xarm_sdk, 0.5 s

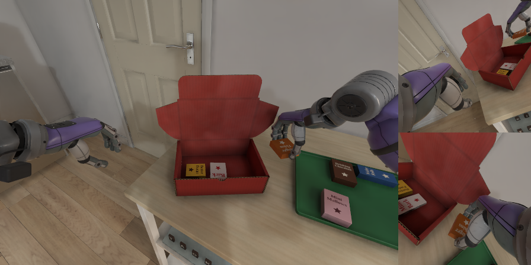R 603 -174 877, 0 0 -100, 93 36 0, 55, tips 15 10 124, 21 79 125, 4 80 125, -12 79 121. L 470 260 913, 28 -15 -95, -91 27 -31, 26, tips 15 -26 125, 21 -67 125, 4 -67 125, -12 -68 121. Base. Camera 205 12 1197, 80 11 -60, 13 -99 0
right.set_servo_cartesian([603.3, -173.5, 877.3, 179.9, 0.1, 111.0])
right.set_gripper_position(486)
right.move_thumb(15.4, 9.6, 124.3)
right.move_index(21.2, 79.4, 125.3)
right.move_middle(3.9, 79.7, 125.0)
right.move_ring(-12.3, 79.5, 121.4)
left.set_servo_cartesian([469.8, 260.2, 913.0, -162.0, -3.6, -107.4])
left.set_gripper_position(234)
left.move_thumb(15.3, -25.9, 124.6)
left.move_index(20.8, -67.3, 125.4)
left.move_middle(4.4, -67.3, 125.1)
left.move_ring(-12.5, -68.0, 121.5)
base.move(0.0, 0.0, 0.0)

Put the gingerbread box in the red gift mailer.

right.set_servo_cartesian([583.5, -63.5, 871.3, 180.0, 0.2, 100.5])
right.set_gripper_position(357)
right.move_thumb(15.3, 25.0, 122.5)
right.move_index(21.0, 70.7, 124.3)
right.move_middle(4.0, 75.3, 124.3)
right.move_ring(-12.8, 77.5, 121.8)
left.set_servo_cartesian([470.0, 260.4, 912.9, -162.0, -3.6, -107.4])
left.move_thumb(15.9, -25.4, 124.1)
left.move_index(20.7, -67.4, 125.3)
left.move_middle(4.4, -67.2, 125.2)
